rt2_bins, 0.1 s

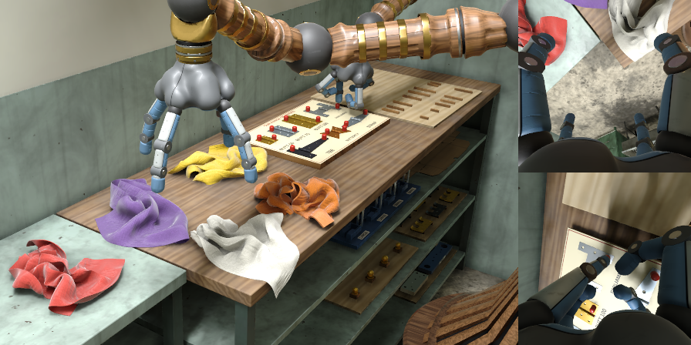R 659 -202 55, 36 -25 -90, -74 51 -44, 14, tips 0 0 179, 34 0 132, 0 34 132, -34 0 132. L 519 800 259, 0 0 -100, 0 -100 0, 195, tips 0 110 179, 110 0 179, 0 -110 179, -110 0 179. Base. Camera -95 1694 746, 43 -79 -43, -87 -49 2

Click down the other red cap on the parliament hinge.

0 130 127 120 128 128 128 236 128 128 128 128 128 128 128 128 128 128 128 128 128 128 128 128 128 128 0 128 128 128 128 128 128 128 128 128 128 128 128 128 128 128
